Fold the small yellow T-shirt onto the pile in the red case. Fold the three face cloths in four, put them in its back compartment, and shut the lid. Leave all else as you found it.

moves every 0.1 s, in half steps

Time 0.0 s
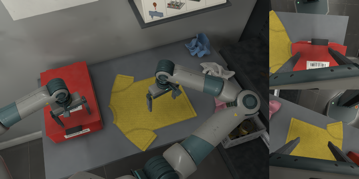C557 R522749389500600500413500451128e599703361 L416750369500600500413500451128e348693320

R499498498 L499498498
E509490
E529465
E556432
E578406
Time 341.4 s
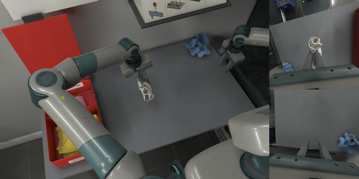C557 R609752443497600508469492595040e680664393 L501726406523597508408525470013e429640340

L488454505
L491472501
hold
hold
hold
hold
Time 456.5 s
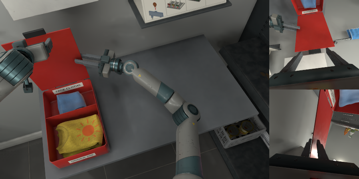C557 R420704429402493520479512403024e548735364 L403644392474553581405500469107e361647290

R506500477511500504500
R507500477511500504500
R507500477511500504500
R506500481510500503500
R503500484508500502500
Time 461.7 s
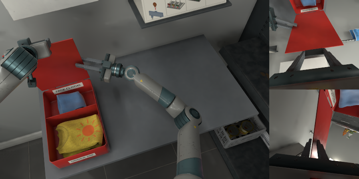C557 R421705424403488519479521405024e550741362 L399652402473553580405500469080e362652295

R517496506502500501527
R530496512
R537496514e506512496
R543496516e510512495
R544498514500500500503e512510496
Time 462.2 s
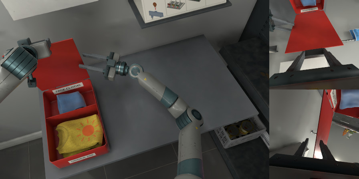C557 R427705426403488519479521405051e553742361 L399652402473553580405500469080e362652295

R544498514e515508494
R544498512e515506494
R547498511e517506493
R545498511500500500503e517506493
R538498506
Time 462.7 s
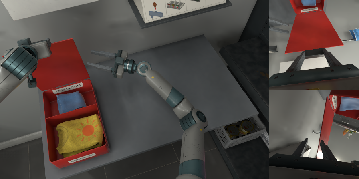C557 R435705429403488519479521405057e557743359 L399652402473553580405500469080e362652295

R528496505
hold
hold
hold
R501498496
hold
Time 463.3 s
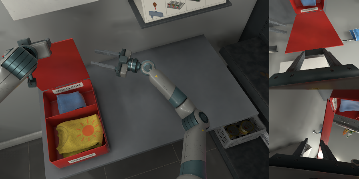C557 R440705430403488519479521405057e559743359 L399652402473553580405500469080e362652295

R503498497 L504498495500500500500
R511502493499500497500 L508502484498500499500
R518504489499498496500 L513508466494500498500
R532508481499496491500 L521516444490502497500
R542512476497494489500 L526522428487502496500
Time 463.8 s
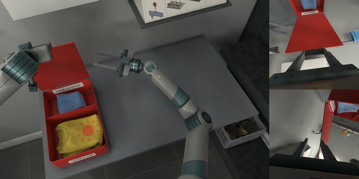C557 R443706429402491518480521404057e563743358 L401654397474555579405500469080e361652293

R549514474498492487500 L529528419485502495500
R549516472498492487500 L529532417483500494500
R550514474498492487500 L529536417483500494500
R551514473496492486500 L527538418484500492500
R549514472496492486500 L527542418483502494500
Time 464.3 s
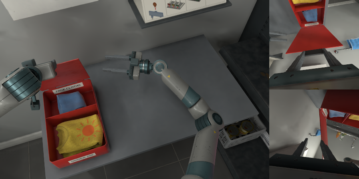C557 R453710424401500513487521403057e573739356 L406661382476562574405500469080e357651289

R549514472496492486500 L526544420483500494500
R549516472498492487500 L528546423483500494500
R551516473498490487500 L528548423483500494500e489500488
R549516472498490487500 L525552424481502494500e489488477
R549514472496492486500 L524554426483502494500e490484473
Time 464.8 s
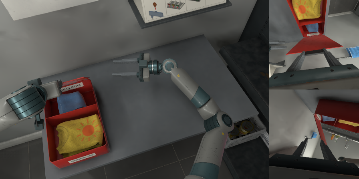C557 R465714418401511507496519402057e582736352 L412672365478571567405500469080e354651286

R549514472496492486500 L524558428484500492500e489492482
R551516473496492486500 L523560430483500494500e490504492
R551516473498492487500 L522562433481500494500e489512501
R551516473498492487500 L521564435481502494500
R549514472498492487500 L521566437483502494500
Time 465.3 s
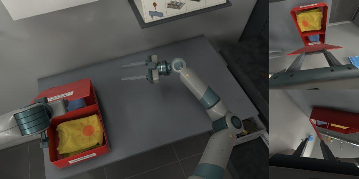C557 R476718413402521501503517402057e590732349 L417686351481579559405500469080e352650283

R551514473496492486500 L520568439483502494500
R551514473496492486500 L519572443483502494500
R551514473498492487500 L518574445483502494500
R547514473497492489500 L517574449483502494500
R542512476497492489500 L516576452484500492500e491528514
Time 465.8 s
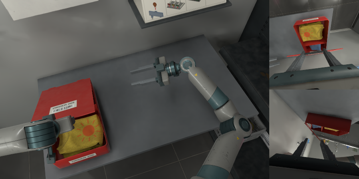C557 R486721407405530495510514402057e596729345 L420701340483585550405500469080e350654285

R527508482 L515578454483502494500e491528514
L514580458483502494500
L511582459483502494500
L510582463484502492500
R498498499 L509582467485502493500
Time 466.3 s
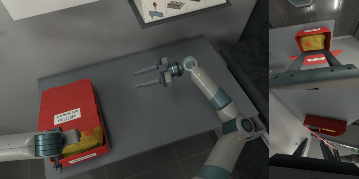C557 R489722406406532493512513402057e598728344 L423718332486590540405500469080e349661289

L508584469485502495500
L507586473485502493500e491550520
L506584477484502492500
L504570480487502494500
L502552486489502494500
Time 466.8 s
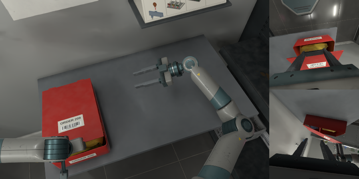C557 R489722406406532493512513402057e598728344 L425735327489594532405499469080e349670294

L502530492
hold
hold
hold
L499506497
L499514496497502497500
